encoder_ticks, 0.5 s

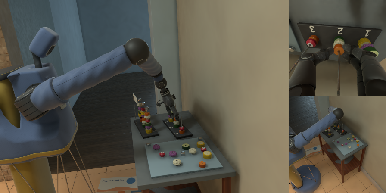R joints 113 8 -119 97 -59 2 79, 831 108 90, 32 4 -95, -16 99 -1, 25, tips 0 -24 176, 15 24 178, -15 24 178. Torso joints 613. Base. Camera 556 -1370 736, 5 95 -31, 99 -8 -9
3339,2135,695,3147,1376,2065,2952,25,0,-24,176,15,24,178,-15,24,178,613,0,0,2048

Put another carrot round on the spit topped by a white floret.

3338,2135,694,3147,1376,2065,2952,38,0,-30,176,15,30,178,-15,30,178,613,0,0,2048
